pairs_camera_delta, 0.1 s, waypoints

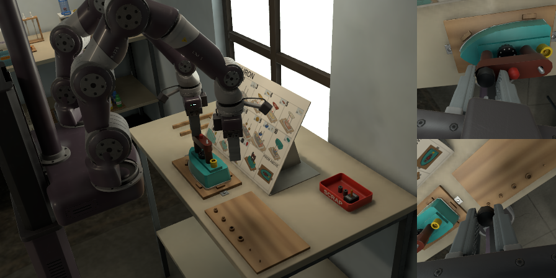R 69 36 1188, 11 86 51, 0 51 -86, 23. L -41 -32 1424, 10 86 51, 17 49 -86, 32. Base. Camera 1664, -10 -86 -51

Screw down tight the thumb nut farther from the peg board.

R: position x=+0 y=-1 z=-1 grip=-23 | L: position x=+0 y=+0 z=+1 rotation rx=+0.0 ry=+0.7 rz=+0.2 grip=-32 | base forward=+0 left=+1 turn_left=+0.0
